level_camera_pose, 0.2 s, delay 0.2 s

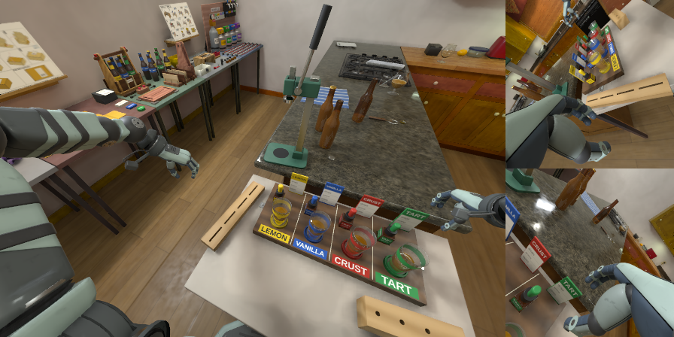R 486 424 248, 1 100 4, 36 -4 93, 57, tips 13 5 104, 20 74 105, 5 75 105, -8 34 55. L -224 453 415, 0 100 -1, -99 0 -13, 37, tips 13 -15 104, 20 -64 105, 5 -64 105, -9 -34 55. Base. Camera 641, 0 71 70, 100 0 0
R622606312501600504536496593057t500500500i500500500m500500500r500500500 L444613354500600499401500487037t500500500i500500500m500500500r500500500 B500500500

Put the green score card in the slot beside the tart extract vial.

R618602304499600500536500593060t500498500i500501500m500501500 Lm500501500
